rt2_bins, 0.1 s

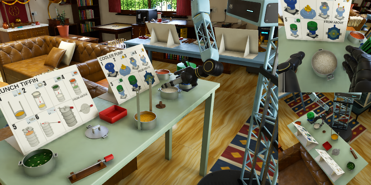R 386 -331 102, 70 -54 -47, -60 -80 2, 128, tips 0 -77 176, 30 75 178, 0 75 178, -30 75 178. Base. Camera 503 989 627, 6 -91 -41, -100 -5 -4

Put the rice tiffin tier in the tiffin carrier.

0 130 125 123 128 128 128 40 128 128 128 128 128 128 128 128 128 128 128 128 128 128 128
